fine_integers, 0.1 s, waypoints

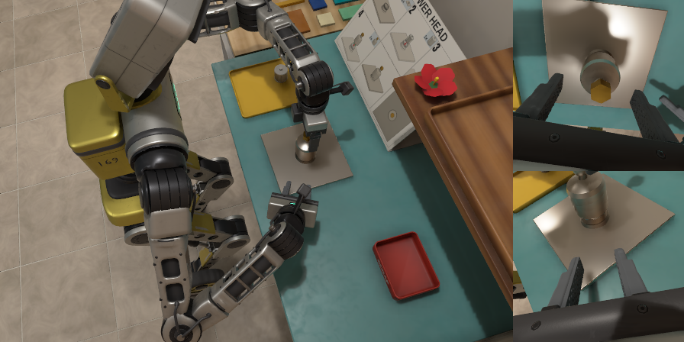R 340 -202 62, 39 73 -56, 88 -48 0, 39. L 402 -88 125, 0 -1 -100, -11 -99 1, 83. Base. Camera 173 -593 1034, 7 43 -90, 96 -27 -5
34007,-20164,6193,-20779,-12344,-11012,3944,40230,-8768,12536,31309,-1655,-73,8340,0,0,0

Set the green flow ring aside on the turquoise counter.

34024,-20207,6135,-20781,-12351,-11002,3944,40154,-9056,12812,29806,-9771,-100,8339,-66,-6,3
